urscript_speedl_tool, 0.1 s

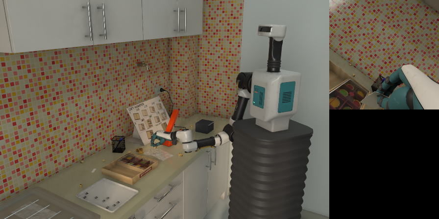R -82 716 1613, -59 77 25, -70 -64 32, 0, tips 15 40 124, 24 51 125, 6 54 125, -10 42 58, -22 42 52. Base. Camera 860, -1 29 96, 100 2 0

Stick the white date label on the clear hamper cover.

speedl(in_tool([0.147, 0.051, 0.089, 0.17, -0.28, 0.30]), a=5)
rq_move(255)
set_thumb([0.000, 0.000, 0.000])
set_index([0.000, 0.000, 0.000])
set_middle([0.000, 0.000, 0.000])
set_ring([0.000, 0.000, 0.000])
set_little([0.000, 0.000, 0.000])
set_base([0.000, 0.000, 0.00])
